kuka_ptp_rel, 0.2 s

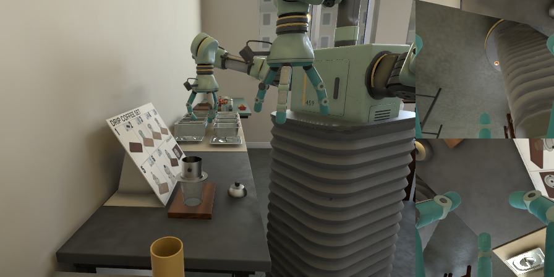R joints 114 56 -100 126 -110 111 -53, 384 -255 230, 0 -1 -100, -7 -100 1, 64, tips 0 -40 146, 35 20 147, -35 20 146. L joints 115 39 -87 119 -105 119 -39, 385 158 305, 0 0 -100, 18 -98 0, 142, tips 0 82 147, 71 -41 147, -71 -41 147. Torso joints 345. Base. Camera 765 571 386, -41 -88 -25, -90 43 -2

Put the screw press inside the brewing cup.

R: PTP_REL {A1 -0.51, A2 5.58, A3 -0.14, A4 0.15, A5 -2.63, A6 1.84, A7 11.44}
R: GRIP(42.1)
R: SET_thumb({thumb_x 0.0, thumb_y 4.1, thumb_z 0.1})
R: SET_index({index_x -4.4, index_y -2.3, index_z 0.1})
R: SET_middle({middle_x 3.4, middle_y -2.4, middle_z 0.1})
